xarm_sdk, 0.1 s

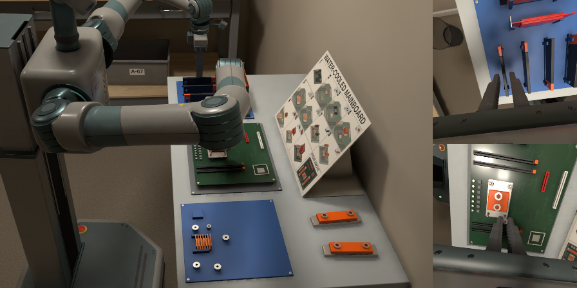R 499 -37 930, 0 0 -100, 99 11 0, 10. L 403 425 923, 0 0 -100, 10 -99 0, 23. Base. Camera 444 -1229 1863, 2 79 -61, 100 0 4
right.set_servo_cartesian([499.2, -37.0, 929.9, 179.8, 0.2, 96.0])
right.set_gripper_position(69)
left.set_servo_cartesian([403.2, 425.0, 922.6, 180.0, 0.2, 6.0])
left.set_gripper_position(152)
base.move(0.0, 0.0, 0.0)

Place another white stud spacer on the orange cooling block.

right.set_servo_cartesian([499.3, -35.7, 925.1, 179.8, 0.1, 96.0])
right.set_gripper_position(50)
left.set_servo_cartesian([403.4, 424.9, 922.5, 180.0, 0.2, 6.0])
base.move(0.0, 0.1, 0.0)
